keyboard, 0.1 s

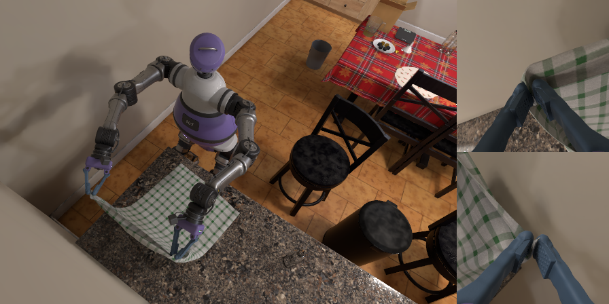R -399 956 406, -14 37 -92, -94 -33 1, 2. L -70 937 192, -37 50 -78, -80 27 54, 2. Camera 1249, 9 84 54, 99 -11 0

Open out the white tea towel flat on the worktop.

R> x2 L> x2
